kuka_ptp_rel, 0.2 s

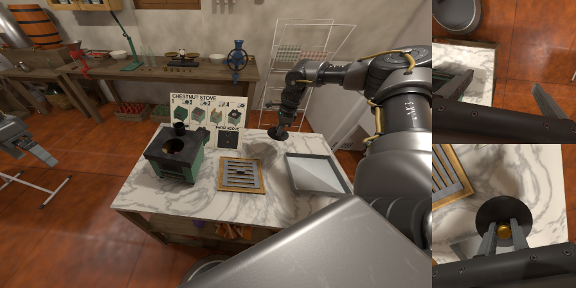R joints 115 56 -133 83 -71 17 -120, 516 -538 154, -1 1 -100, 81 -58 -1, 25. L joints 133 32 -134 92 -72 35 105, 552 341 320, 0 0 -100, 58 81 0, 110. Torso joints 778. Base. Head -23 46. Camera 125 -32 635, 64 -27 -72, -38 -92 0

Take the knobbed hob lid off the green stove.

R: PTP_REL {A1 -4.82, A2 2.07, A3 1.83, A4 -7.57, A5 0.58, A6 -0.14, A7 -8.24}
R: GRIP(0.0)
L: PTP_REL {A1 -0.07, A2 0.02, A3 0.01, A4 0.05, A5 0.06, A6 -0.09, A7 0.06}
